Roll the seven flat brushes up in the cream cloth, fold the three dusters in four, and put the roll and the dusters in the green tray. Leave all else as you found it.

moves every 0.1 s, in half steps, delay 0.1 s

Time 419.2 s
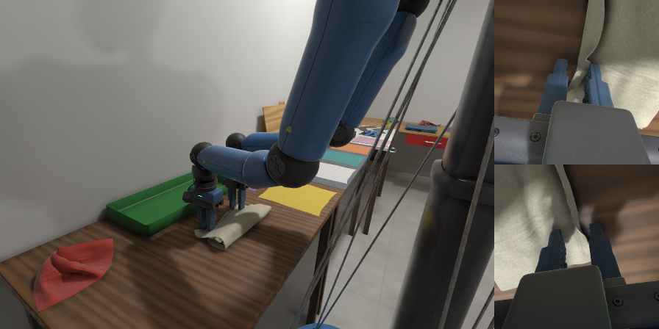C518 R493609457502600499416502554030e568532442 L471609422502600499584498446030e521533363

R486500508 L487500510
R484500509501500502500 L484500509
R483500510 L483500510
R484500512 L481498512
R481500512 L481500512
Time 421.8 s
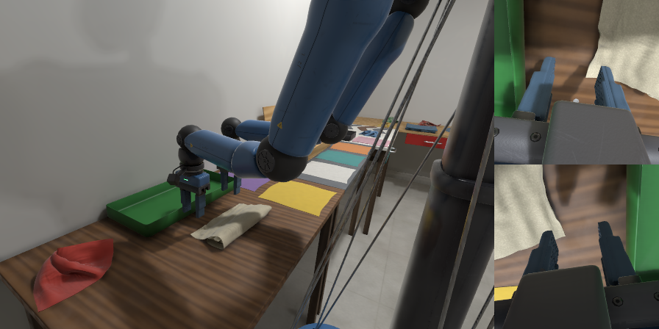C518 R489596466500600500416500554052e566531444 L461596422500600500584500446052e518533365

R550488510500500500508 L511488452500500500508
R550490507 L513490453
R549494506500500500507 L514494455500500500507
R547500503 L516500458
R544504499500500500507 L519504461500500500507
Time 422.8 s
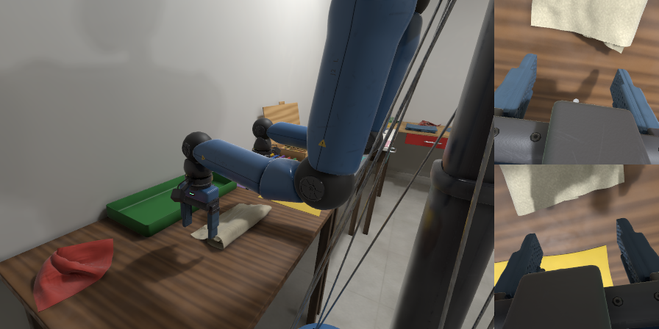C518 R514597467500600500416500554088e588536439 L470597399500600501584501446087e532536349

R526514495 L514514479
R518516497 L508516487
R509518498 L507518492
R506516498 L504516495
R504512499 L502512496
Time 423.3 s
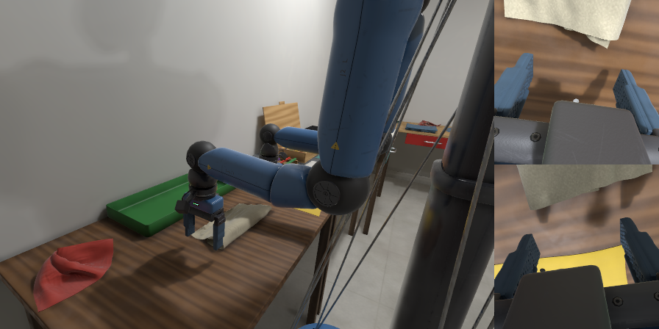C518 R520602466500600500416500554088e594537436 L473602395500600501584501446088e536537345

hold
hold
hold
R498500494 L504500505500500500497
R495500486 L508500511
R490500480 L515500516
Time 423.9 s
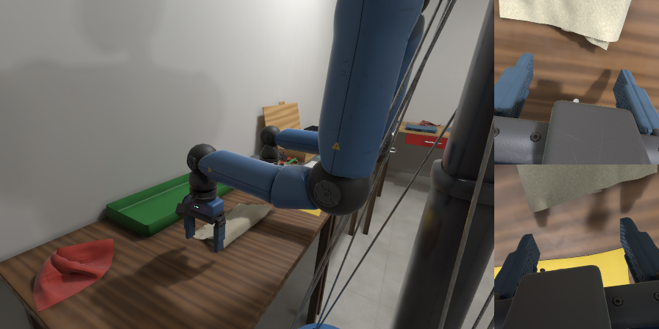C518 R520603465500600500416500554088e594537436 L474603396500600501584501446088e537537345

R487502472 L518502521
R486502471 L521502524500500500497
R486502471 L521502524
R488502477 L516502518500500500497
R491504484 L512504513
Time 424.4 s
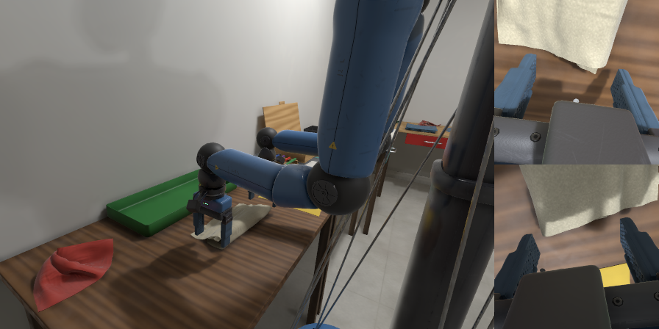C518 R516603458500600500416500554088e593537437 L479603401499600501584501446082e536537345

R496506491 L508506507500500500497
R498508497 L502510503
R499514498 L501514502
R499516498 L501516502
R499518498 L500516500
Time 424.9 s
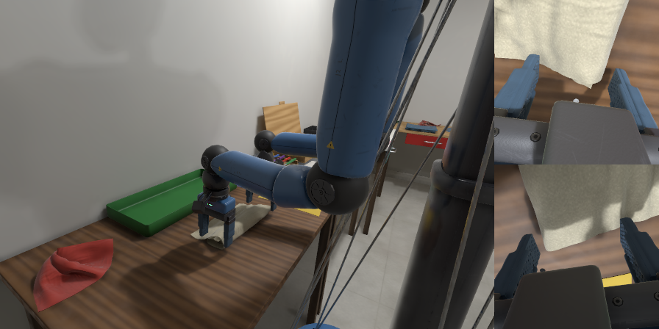C518 R515606456500600500416500554088e592537437 L481606403499600500584501446076e536537346

R500518500 L500516500
R500512500 L500512500
R500508500 L500508500
L500504500
hold
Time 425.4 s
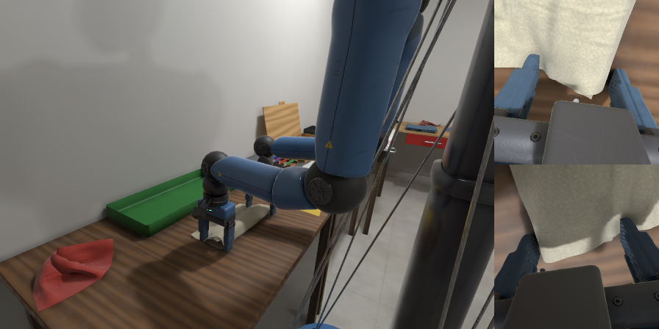C518 R515610456500600500416500554088e591536437 L480609403499600500584501446076e536537346

hold
R502500499500500500497 L502500499499500498497
hold
R500500500
R500500500500500500497
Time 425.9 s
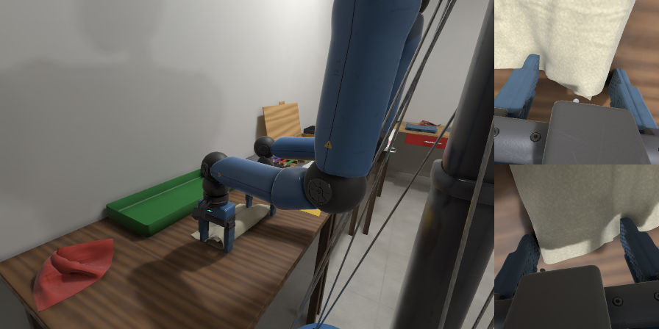C518 R515610456500600500416500554085e591536437 L481610403500600500584500446073e535537346

L500500500501500502497
R500500500500500500497
L500500500500500500497
hold
R500500500500500500497 L500498500500500500497
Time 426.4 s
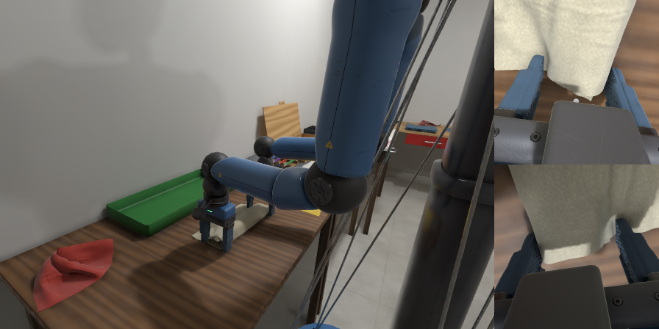C518 R515610456500600500416500554079e591536437 L481610403499600500584501446067e536537346

hold
R500498500500500500497 L502500499500500500497
hold
R500500500500500500497 L500500500500500500497
hold
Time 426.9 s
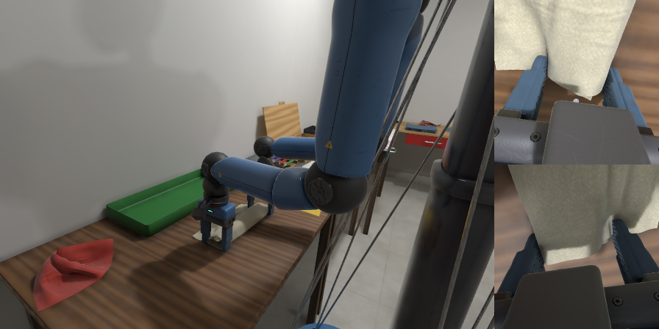C518 R515610456500600500416500554070e591536437 L481610403499600500584501446058e536537346

R500500500500500500497 L500500500500500500497
hold
hold
hold
hold
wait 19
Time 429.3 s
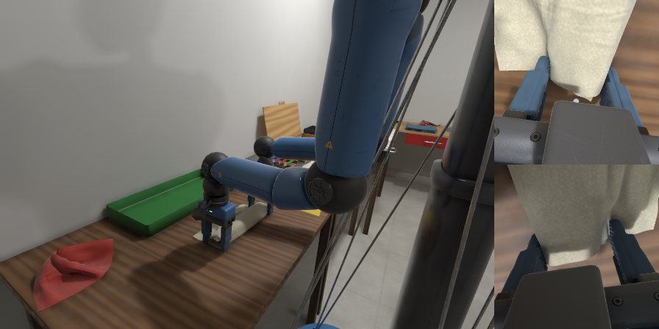C518 R515610456500600500416500554067e591536437 L481610403499600500584501446055e536537346

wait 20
R500500500500500500497 L500498500500500500497
hold
hold
hold
R500498500500500500497 L500500500500500500497
hold
R500500500500500500497 L500500500500500500497
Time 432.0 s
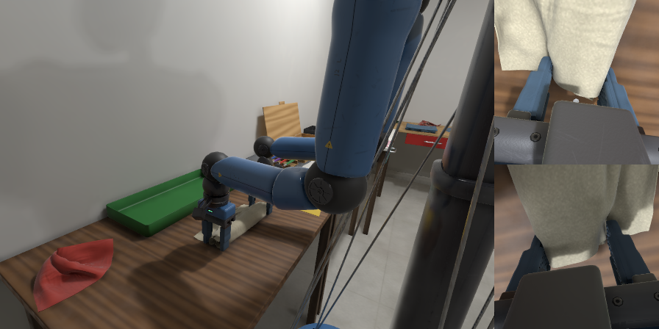C518 R515610456500600500416500554061e591536437 L481610403500600500584501446050e536537346

hold
R500500500500500500497 L500500500500500500497
hold
hold
hold
R502500499500500500497 L502500499500500500497
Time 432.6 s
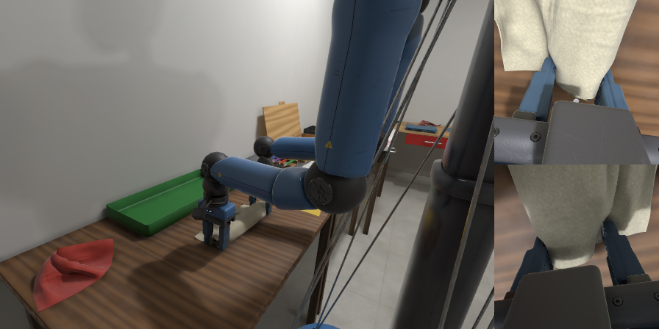C518 R515610456500600500416500554055e591536437 L481610403500600500584501446044e536537346

hold
R500498500500500500497 L500500500500500500497
hold
R500500500500500500497 L500498500500500500497
hold
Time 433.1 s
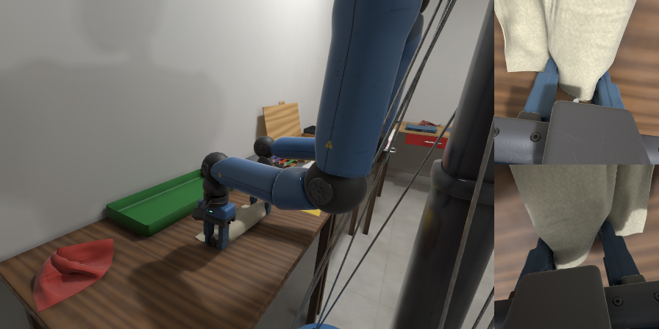C518 R515610456500600500416500554047e591536437 L481610403500600500584501446035e536537346

R500500500500500500497
hold
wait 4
R500500500500500500503
hold
hold
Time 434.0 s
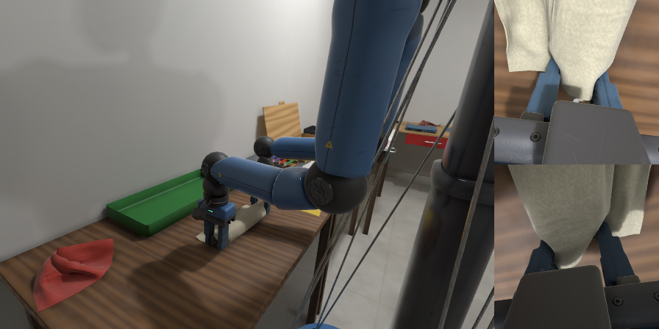C518 R515610456500600500416500554044e591536437 L481610403500600500584501446035e536537346

hold
R500498500500500500497
hold
R500500500500500500509
hold
hold
R502500499500500500507 L500500500500500500497
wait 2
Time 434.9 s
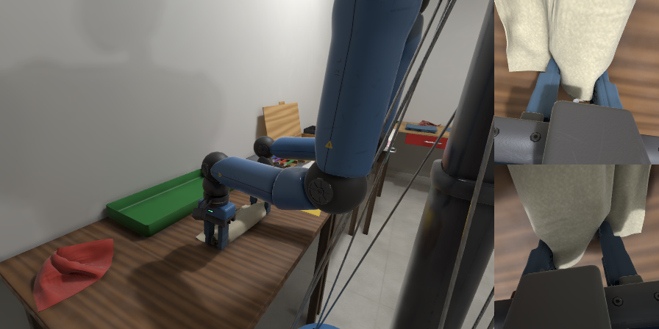C518 R515610456500600500416500554046e591536437 L481610403500600500584501446035e536537346

R500498500500500500507
R500498500500500500507
R500500500500500500507 L502500499500500500497
R500500500500500500507
R500500500500500500507 L500500500500500500497
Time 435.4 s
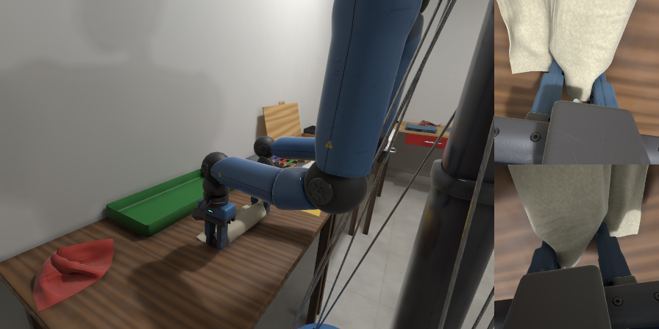C518 R515610456500600500416500554040e591536437 L481610403500600500584501446029e536537346

R500500500500500500507
R500500500500500500507 L500500500500500500497
R500500500499500498507
R500500500499500498507 L500498500500500500497
R501500502500500500507
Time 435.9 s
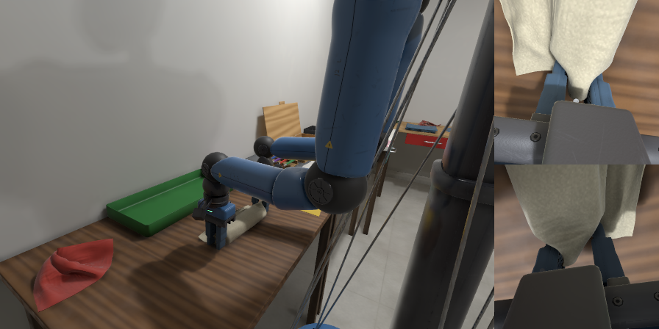C518 R515610456500600499416500554032e591536437 L481610403499600501584501446024e536537346

R503500500500500500507 L500500500
R502500499500500500507
R500500500502500499507
R500500500502500499490
R500500500500500500500
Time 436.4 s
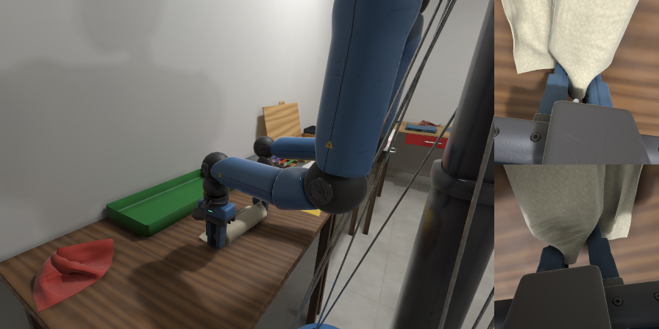C518 R515610456500600500416500554026e591536437 L481610403499600501584501446021e536537346

R500500500500500500509
hold
hold
hold
R500498500500500500497 L500500500500500500497
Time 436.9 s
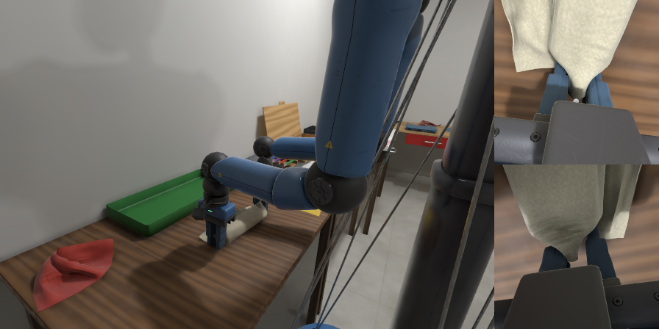C518 R515610456500600500416500554026e591536437 L481610403499600501584501446021e536537346

hold
hold
L502498499500500500497
R500500500498500501497
L500500500500500500497
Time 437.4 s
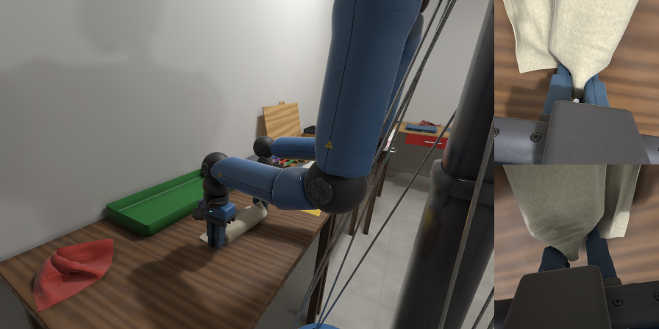C518 R515610456500600500416500554020e591536437 L481609403499600501584501446015e536537346

R500500500500500500497
L500500500500500500497
R500500500500500500497
L500500500500500500497
R500500500500500500497
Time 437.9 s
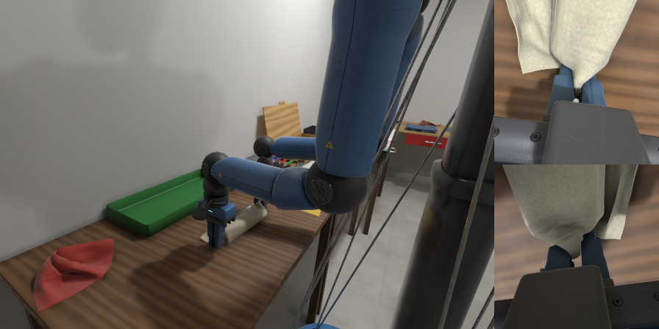C518 R515610456500600500416500554015e591536437 L481610403499600501584501446009e536537346

hold
R500500500500500500497
hold
R502500499500500500497
hold
